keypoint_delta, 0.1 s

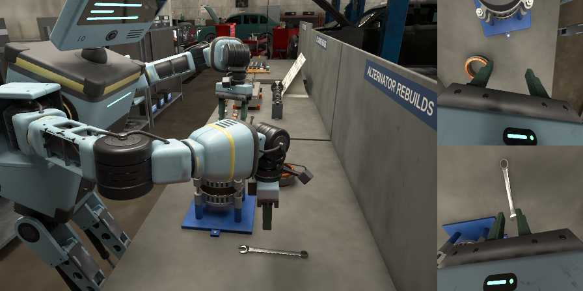R 107 463 641, 2 100 0, -12 0 -99, 24. L 38 322 994, -7 99 -9, -84 -1 54, 69. Base. Camera 1397, -1 38 92, 100 2 0

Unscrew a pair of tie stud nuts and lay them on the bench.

R447475513502500500516500500 L533516455528499477451497506 B500500500
